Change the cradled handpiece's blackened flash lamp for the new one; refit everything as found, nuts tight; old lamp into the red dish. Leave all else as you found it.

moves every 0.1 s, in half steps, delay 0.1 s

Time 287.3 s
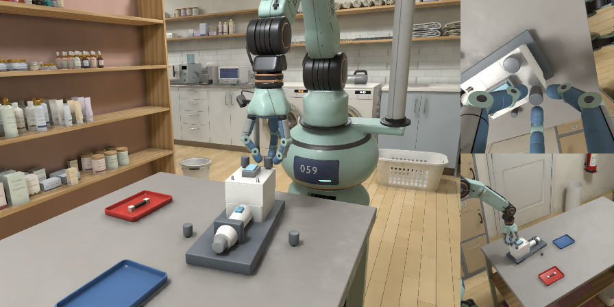C515 R520552439500600501599500516028t500477646i519511647m481511647e551430495

R500502500500420500500
R500504500500450500500i495497500
R500502500t500501500i498499499
R500500500500496500500t500503498i495497497m505497497
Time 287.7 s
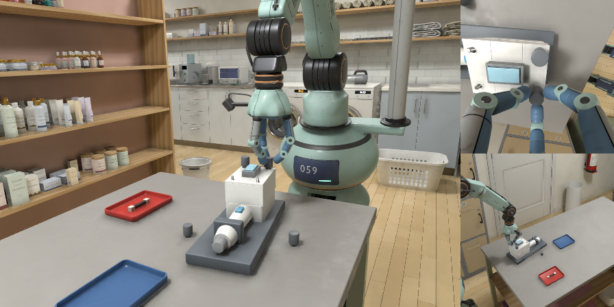C515 R520552439500600500572500570019t500482647i515509647m485508647e551431495

Rt500508496i490494494m510494494
Rt500512494i485492491m515491491
R500500500500512500500t500513494i484491491m516491491
R500498500500534500500i484491491m516491491
R500498500500564500500
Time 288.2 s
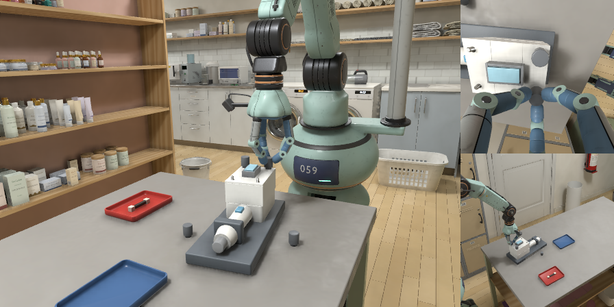C515 R520553439500600501573500569014t500484645i513507645m488507645e551431495

R500498500500596500500
R500498500500612500500m515490490
R500498500500616500500
R499498502500618500500
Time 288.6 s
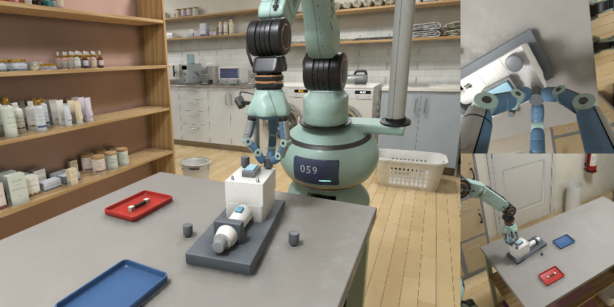C515 R520552439500600500599500511014t500484645i513507645m488507645e551431495

R499498502500618500500
R501498503500618500500
R501498503500618500500
R501498503500616500500
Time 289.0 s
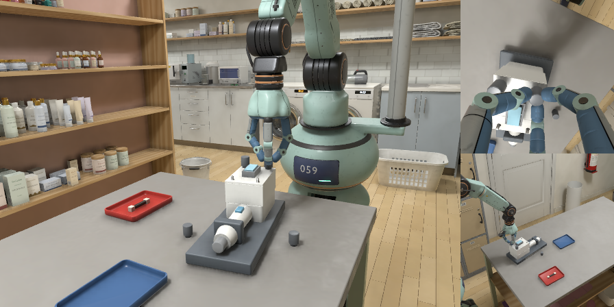C515 R520552438500600500571500429014t500484645i512507645m488507645e551431495

R501498503500618500500
R501498503500620500500
R501498503500618500500
R503498504498618499500
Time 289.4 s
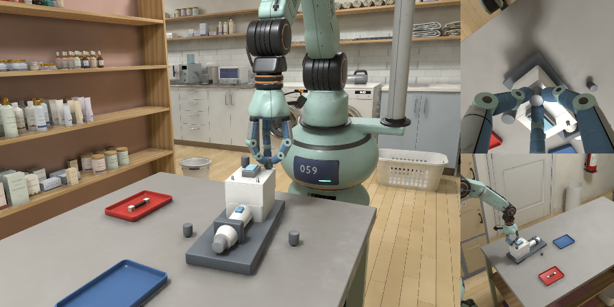C515 R519553438500600500490500401014t500484645i512507645m488508646e551431494

R503498504498618499500
R503498504500618500500
R504498502500616500500
R504498502500618500500
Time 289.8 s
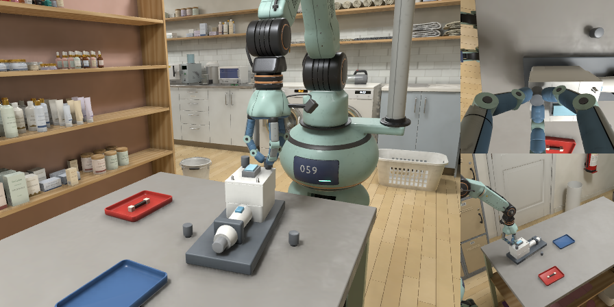C515 R519553439499600500416500445014t500484645i513508646m488508646e551431495

R504498502498618499500i484490490m515488490
R504498502498618499500
R502498501500618500500
R502498501501618498500
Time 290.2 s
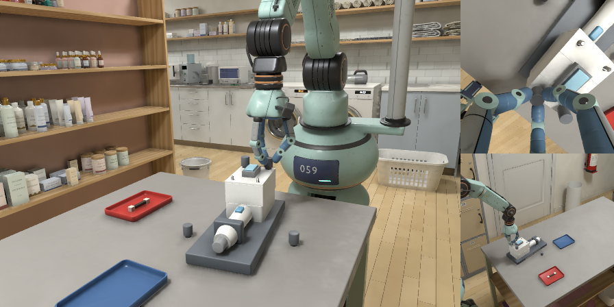C515 R519553439499600500405500530014t500484645i513508646m488508645e551430495

R503498499498616499500
R503498499498618499500
R503498499500620500500
R503496499500604500500t500506497i491495495m507494495
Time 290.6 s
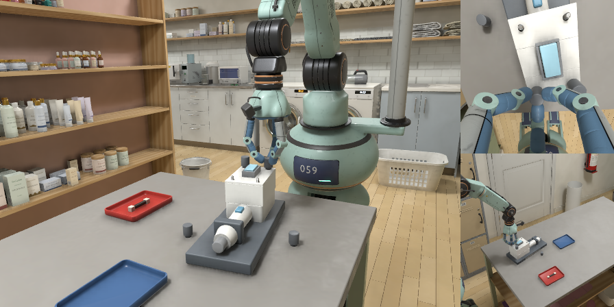C515 R519553439500600500453500588014t500484645i513507646m488508645e551431495

R503494499500580500500t500501500i499500500m500500501
R500494500500536500500t500498500i502501500m498501500
R500494500500486500500t500496500i503502500m496502500
R500496500500442500500
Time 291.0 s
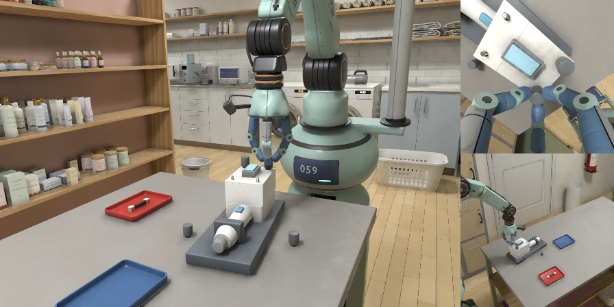C515 R520552439500600501520499598017t500482646i515508646m487509646e551430495

R500498500500408500500
R500500500500390500500i502502500m497501500
R500500500500388500500t500499500i502502500m497501500
R500500500500386500500i502502501m497501501
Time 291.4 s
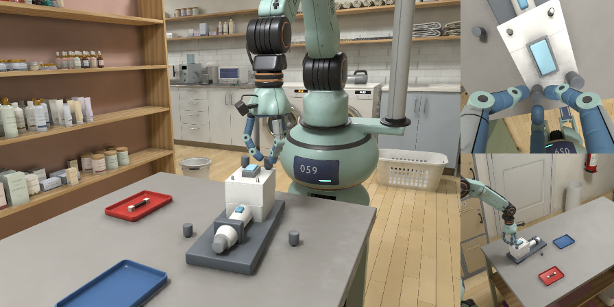C515 R520552439500600500460500592023t500479646i517509646m484510646e551430495

R500500500500386500500t500499501
R500500500500386500500
R500500500500384500500i501500500
R500500500500386500500
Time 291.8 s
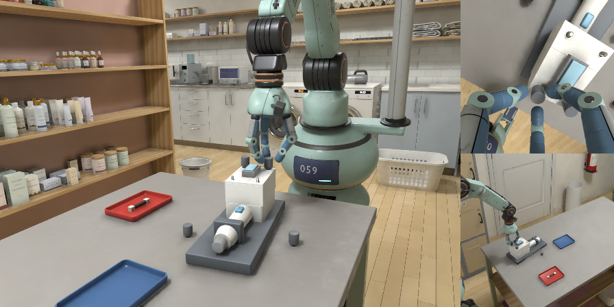C515 R520552439500600500404500529028t500478647i519511647m481511647e551430495

R500500500502386501500
R500500500502384501500
R500500500500384500500
R500500500500386500500t500499500
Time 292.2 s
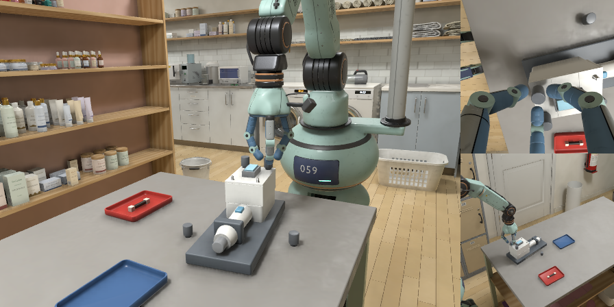C515 R520552439500600501410500455028t500478647i519511647m481511647e551430495

R500500500500386500500
R500500500500386500500
R500500500502386501500
R500500500502384501500
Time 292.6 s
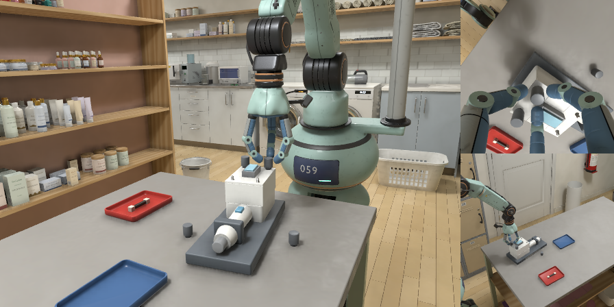C515 R520552439500600500486500401029t500477647i520511647m481511647e551430495

R500500500500384500500
R500500500500386500500
R500500500502388501500
R500502500502400501500t500506500i495498500m504497500
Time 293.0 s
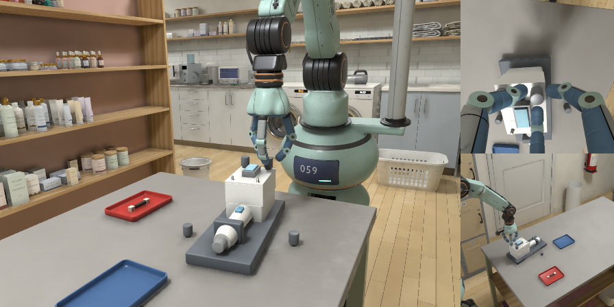C515 R520552439500600500567500426029t500477647i520511647m481511647e551430495

R500504500500422500500
R500504500500450500500t500506500i495497500m505497500
R500502500500480500500t500502499i498498499m503499499
Rt500506497i493495496m508496496
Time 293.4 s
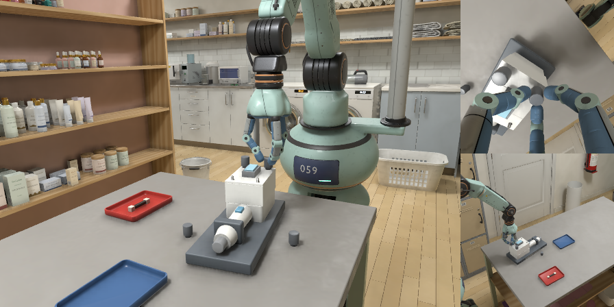C515 R520552439500600500597500476019t500483647i515509647m484509647e551430495

R500500500500500500500t500509496i490494494m511494494
Rt500507497i493496497m508495496
R500498500500512500500t500510495i489494494m512493493
R502498501500534500500t500514493i484491491m517490490
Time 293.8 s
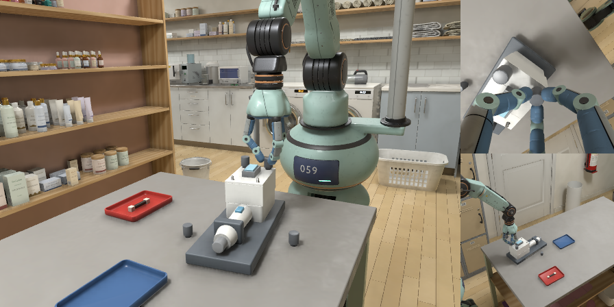C515 R519552439500600500598500478015t500484646i513507645m486508646e551430495

R502500501500564500500m517489489
R500498500500590500500
R500498500500606500500t500515493i484491490m518489489
R500498500498610499500t500516491i481489487m520487486
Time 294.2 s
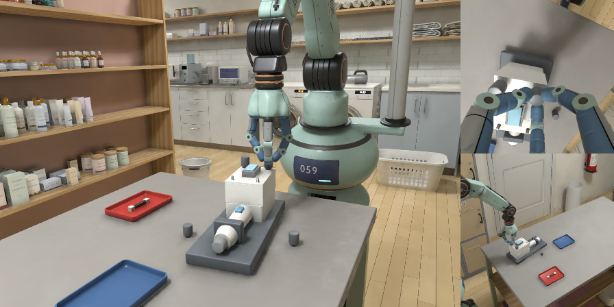C515 R520552439500600501571501430014t500485646i512507645m487508646e551430495

R500498500498610499500t500518490i479488485m523486484
R500498500500612500500t500519489i478487484m524485483
R502498501500610500500
R501498503500610500500
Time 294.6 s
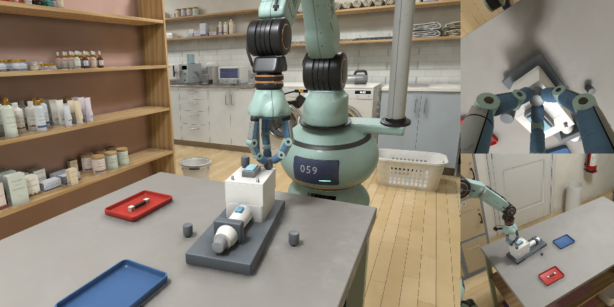C515 R520552439500600500506500400013t500485646i512507645m487508646e551431495

R501498503500612500500
R501498503500612500500
R501498503498600499500
R501498503498580499500
